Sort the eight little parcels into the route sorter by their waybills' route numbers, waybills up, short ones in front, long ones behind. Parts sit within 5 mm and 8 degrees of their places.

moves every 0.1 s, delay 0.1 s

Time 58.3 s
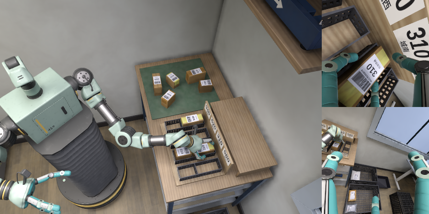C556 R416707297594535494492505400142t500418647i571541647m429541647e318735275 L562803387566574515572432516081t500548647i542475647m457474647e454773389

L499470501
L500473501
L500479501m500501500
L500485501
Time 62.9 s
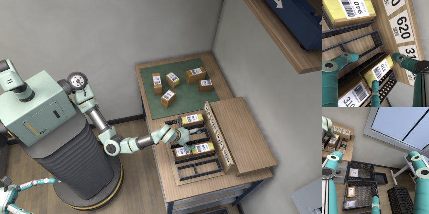C556 R403707290593535490487505401142t500418647i571541647m429541647e304735273 L541792401561572532565431532081t500548647i542476647m458476647e441777378

L471497567502478500500
L471498567502478499500
L471497566501478499500
L472498567501478499500
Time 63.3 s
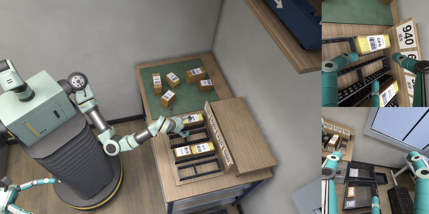C556 R403707290593535490487505401142t500418647i571541647m429541647e304735273 L532792421553571546555430545081t500548647i542476647m458476647e439780380

L472497567501478499500
L472498567502478499500
L472497567502478500500
L472498566501478500500
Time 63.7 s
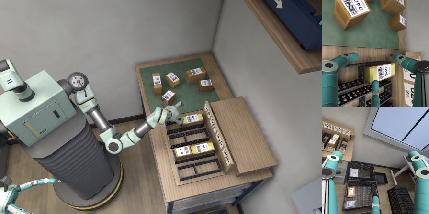C556 R403707290593535490487505401142t500418647i571541647m429541647e304735273 L523791442542570558543429555081t500548647i542476647m458476647e442782384

L472497567501478500500
L472497567501478499500
L472497567501478499500
L472497567501478499500
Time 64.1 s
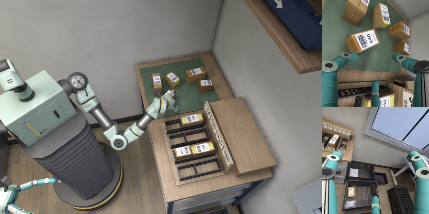C556 R403707290593535490487505401142t500418647i571541647m429541647e304735273 L514791463527569567528428563081t500548647i542476647m458476647e447784391

L472498567501478499500
L472498567502478499500
L472498566502478499500e523500533
L472498566501478499500
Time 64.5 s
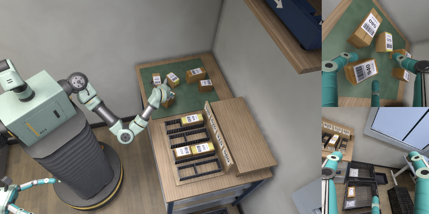C556 R403707290593535490487505401142t500418647i571541647m429541647e304735273 L505790484511568572512427567081t500548647i542476647m458476647e453785401

L473499564501479499500
L474499560501480499500
L477500552501483500500
L481501543501487500500
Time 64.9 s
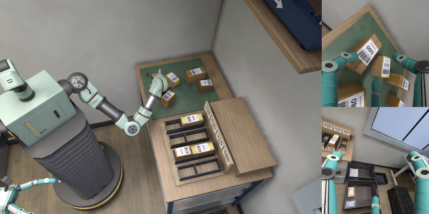C556 R403707290593535490487504401142t500418647i571541647m429541647e304735273 L497790503496567574497426567081t500548647i542476647m458476647e460784412

L487502531501491500500
L491502521
L495502511500497500500
hold
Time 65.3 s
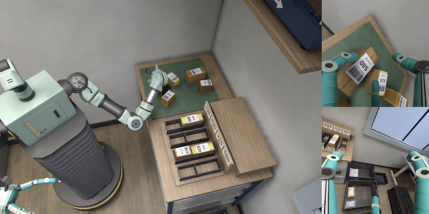C556 R403707290593535490487504401142t500418647i571541647m429541647e304735273 L493791511490567574491425566081t500548647i542476647m458476647e462785419

hold
L499499501
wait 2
L499503501500500499500
L499508501
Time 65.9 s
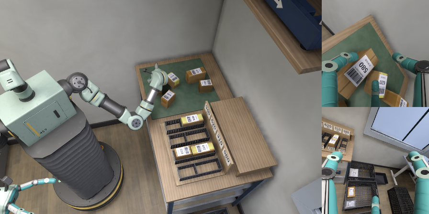C556 R403707290593535490487504401142t500418647i571541647m429541647e304735273 L493791511490567574491426566081t500548647i542476647m458476647e462785419

L499516500t500495499i494503499m506503499
L499522500t500497500i497502500m503502500
L499524500500501500500t500495500i496502500m504502500
L499523501t500492500i493504500m507504500
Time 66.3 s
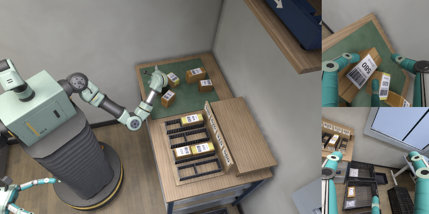C556 R403707290593535490487504401142t500418647i571541647m429541647e304735273 L493797511490567574491426566072t500544646i538478646m462478647e459789420

L499517501t500497500i496502500m504503500
L499512501t500488497i484509496m517510496
Lt500495500i496502500m501500500
Li501499501
